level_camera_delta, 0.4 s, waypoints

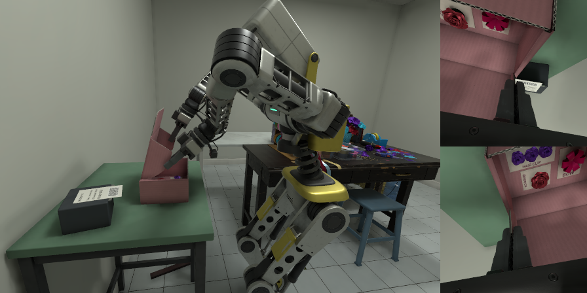R -195 195 813, -50 86 -7, 14 0 -99, 2. L -161 235 616, -74 66 -14, 20 1 -98, 3. Base. Camera 1169, 1 26 96, 100 -4 0

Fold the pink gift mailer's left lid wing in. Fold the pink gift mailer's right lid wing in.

R517520502495500523502 L508520502496500524502 B501500500
